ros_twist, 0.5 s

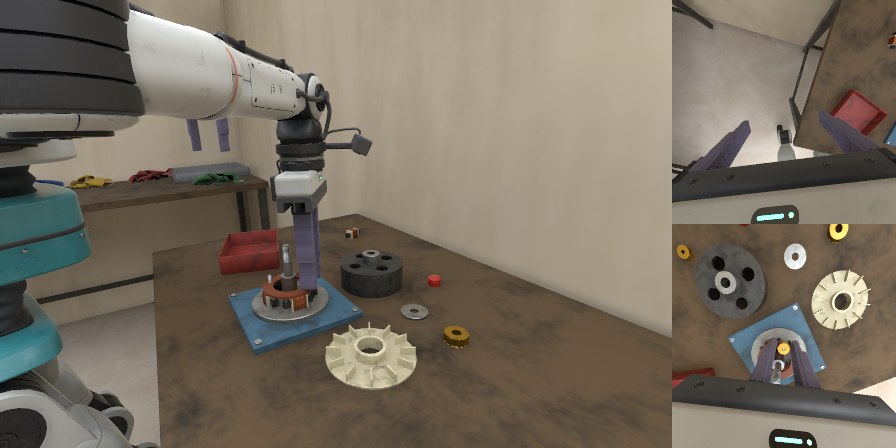R 313 -458 64, 0 0 -100, -85 -53 0, 28. L 500 80 240, 0 0 -100, 0 -100 0, 128. Base. Camera -35 -801 292, 74 61 -29, 63 -78 -5

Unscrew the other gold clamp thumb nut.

right_twist: {linear: {x: -0.006, y: -0.001, z: 0.000}, angular: {x: 0.00, y: -0.01, z: -1.84}}
right_gripper: {position: 0.000}
left_twist: {linear: {x: 0.000, y: 0.000, z: 0.000}, angular: {x: 0.00, y: 0.00, z: 0.00}}
left_gripper: {position: 0.128}
cmd_vel: {linear: {x: 0.000, y: 0.000}, angular: {z: 0.000}}
